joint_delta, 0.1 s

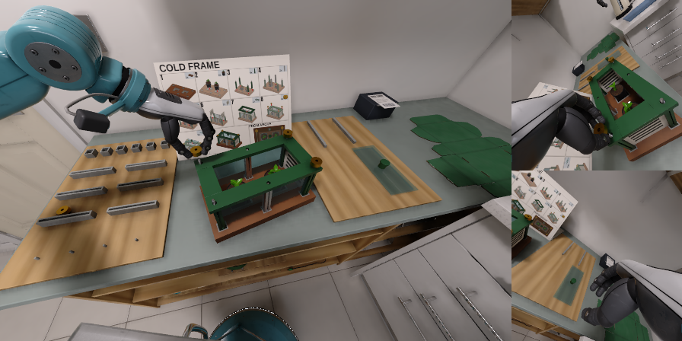R joints 91 83 -32 114 92 -99 24, 433 -410 1113, 0 0 -100, 100 10 0, 33, tips 15 23 125, 24 71 125, 6 71 125. L joints 105 61 -72 125 94 -70 14, 458 167 1001, 0 0 -100, -62 79 0, 18, tips 15 -29 124, 24 -61 125, 6 -64 125. Torso joints 204. Base. Head 6 49. Camera 191 8 1254, 66 7 -75, 10 -100 0

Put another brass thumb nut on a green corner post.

R500500500500500500500499t500501500i500500500m500500500 L497501499501498502500485t501492498i499503499m500505499 B500500500 E500499
